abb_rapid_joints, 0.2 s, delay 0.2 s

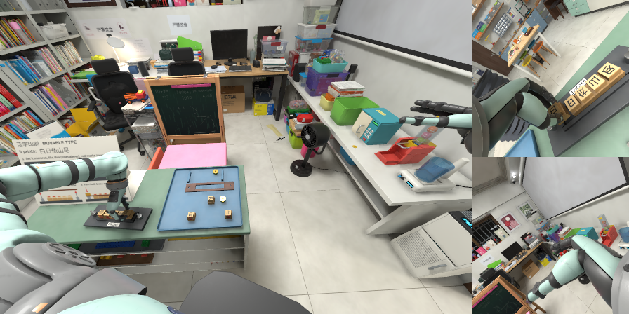R joints 34 56 0 129 63 -69 135, 510 -205 470, 51 85 -16, 86 -52 -2, 81, tips 13 -10 103, 18 89 104, 3 90 105. L joints 10 90 -40 87 137 -108 -131, 223 552 66, 3 0 -100, 95 32 3, 18, tips 13 -23 104, 18 -53 105, 3 -54 105. Torso joints 290. Base. Camera 112 30 641, 66 26 -70, 35 -94 -3
T_ROB_R: MoveAbsJ [34.4,55.9,-0.2,129.3,62.8,-69.1,134.9], vmax, fine, tool0;
T_ROB_R: g_MoveTo 80.6;
T_ROB_R: Set_thumb [12.6,-10.3,103.3];
T_ROB_R: Set_index [17.8,89.0,104.3];
T_ROB_R: Set_middle [3.4,89.6,105.3];
T_ROB_L: MoveAbsJ [10.2,89.6,-40.0,86.9,137.2,-108.4,-131.0], vmax, fine, tool0;
T_ROB_L: g_MoveTo 18.3;
T_ROB_L: Set_thumb [12.7,-22.6,104.2];
T_ROB_L: Set_index [17.9,-53.1,105.5];
T_ROB_L: Set_middle [2.8,-54.0,104.8];
Set_torso [289.5];
Set_base [0.0,0.0,0.0];

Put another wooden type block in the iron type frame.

T_ROB_L: MoveAbsJ [10.2,87.9,-40.3,85.2,135.8,-108.1,-131.9], vmax, fine, tool0;
T_ROB_L: g_MoveTo 3.9;
T_ROB_L: Set_thumb [13.5,-35.2,101.3];
T_ROB_L: Set_index [17.0,-44.9,103.2];
T_ROB_L: Set_middle [3.0,-50.3,103.3];
